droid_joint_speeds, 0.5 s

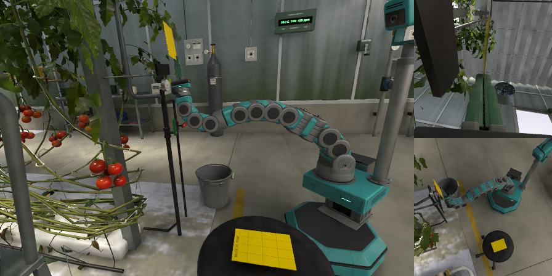R joints 36 20 -2 12 14 -34 85, 630 -470 1066, -2 -24 97, -74 65 15, 0. Torso joints 208. Camera 1045 448 1010, -49 -81 -32, -85 53 -6

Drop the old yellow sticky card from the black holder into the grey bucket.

[-0.35, -0.12, 0.17, 0.08, 0.51, 0.00, 0.18, 1.00, 0.000]
